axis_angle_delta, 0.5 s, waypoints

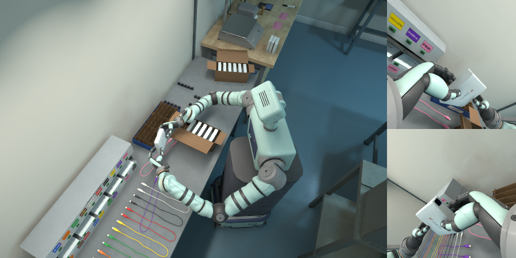R 581 -56 234, 26 96 8, 96 -24 -17, 25, tips 13 21 105, 20 58 106, 5 60 105. L 604 35 241, -25 -97 -1, -95 24 18, 18, tips 12 -26 105, 20 -56 105, 6 -56 105. Base. Camera 492 697 1348, -6 -58 -81, -100 5 3

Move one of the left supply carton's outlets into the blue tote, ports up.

right position: 0.1 0.4 0.0; gripper: 0.6; thumb: 0.0 0.1 0.0; index: 0.0 -0.3 0.0; middle: 0.0 -0.6 0.0
left position: 0.0 0.0 0.0; gripper: 0.3; thumb: 0.2 -1.5 -0.4; index: -0.1 0.6 -0.2; middle: -0.1 0.8 -0.3
base: 0.0 0.0 0.0
